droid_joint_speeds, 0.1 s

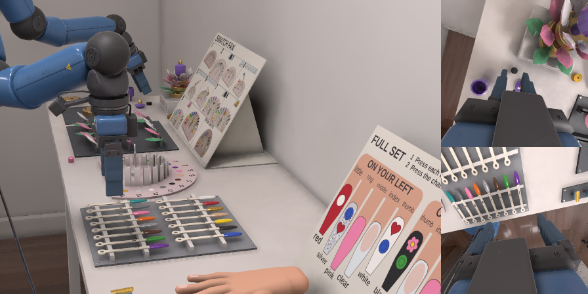R joints 47 13 101 0 -114 -47, 371 -524 141, 0 0 -100, 0 -100 0, 94. L joints 38 23 65 12 -66 -30, 561 539 50, 42 8 -91, 19 -98 0, 31. Torso joints 758. Base. Camera 282 -1755 594, 22 93 -31, 98 -22 1

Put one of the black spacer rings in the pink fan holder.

[0.00, 0.00, -0.01, 0.00, 0.00, 0.00, 0.00, -0.02, 0.04, -0.15, 0.00, 0.11, 0.00, 0.66, 0.000, 0.000, 0.000, 0.00]
